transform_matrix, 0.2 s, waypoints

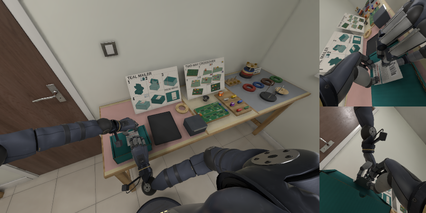R 460 -22 134, 93 -1 -37, 37 -1 93, 21, tips 15 27 124, 21 63 125, 5 63 125, -13 63 122, -28 65 109. L 543 -26 106, 18 0 -98, -25 97 -5, 30, tips 15 -24 124, 21 -69 125, 4 -70 125, -13 -70 121, -28 -71 109. Base. Camera 122 -32 735, 63 -27 -72, -40 -92 0
right matrix: 0.016 0.373 0.928 0.460 1.000 -0.006 -0.015 -0.022 0.000 0.928 -0.373 0.134; gripper: 0.021; thumb: 0.015 0.027 0.124; index: 0.021 0.063 0.125; middle: 0.005 0.063 0.125; ring: -0.013 0.063 0.122; little: -0.028 0.065 0.109
left matrix: -0.951 -0.250 0.182 0.543 -0.254 0.967 -0.003 -0.026 -0.175 -0.049 -0.983 0.106; gripper: 0.030; thumb: 0.015 -0.024 0.124; index: 0.021 -0.069 0.125; middle: 0.004 -0.070 0.125; ring: -0.013 -0.070 0.121; little: -0.028 -0.071 0.109
base: 0.000 0.000 0.000

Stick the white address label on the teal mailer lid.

right matrix: 0.015 0.374 0.927 0.457 1.000 -0.005 -0.014 -0.021 0.000 0.927 -0.374 0.135; gripper: 0.020; thumb: 0.014 0.029 0.124; index: 0.021 0.062 0.125; ring: -0.013 0.064 0.121
left matrix: -0.951 -0.249 0.181 0.544 -0.254 0.967 -0.005 -0.025 -0.173 -0.051 -0.984 0.103; thumb: 0.016 -0.024 0.125
